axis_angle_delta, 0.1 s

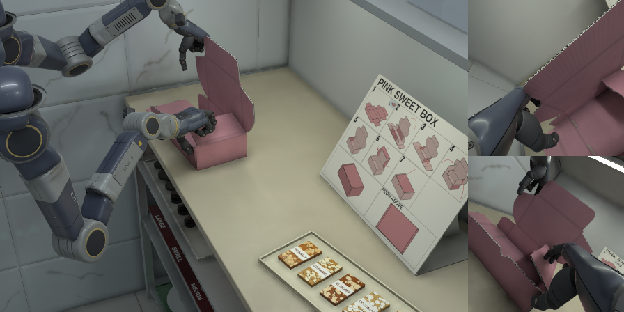R 537 72 85, 44 21 -88, 79 38 48, 74, tips 15 2 124, 24 91 125, 6 91 125, -10 41 66, -21 39 59. L 610 291 188, -8 -1 -100, -100 -4 8, 53, tips 15 -13 124, 23 -81 126, 6 -81 125, -10 -40 66, -22 -39 60. Base. Camera 45 -1352 984, 32 78 -54, 92 -38 0

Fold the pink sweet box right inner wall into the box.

right position: 0.3 0.7 -0.7; rotation: -0.14 0.32 0.94 4.3; gripper: 7.3; thumb: 0.0 0.0 0.0; index: 0.0 0.0 0.0; middle: 0.0 0.0 0.0; ring: 0.0 0.0 0.0; little: 0.0 0.0 -0.1
left position: 0.0 0.0 0.0; rotation: 0.78 0.46 -0.41 0.2; gripper: 5.2; thumb: 0.0 0.0 0.0; index: 0.0 0.2 0.0; middle: 0.0 0.1 0.0; ring: 0.0 0.0 -0.1; little: 0.0 0.0 0.0
base: 0.0 0.0 0.0
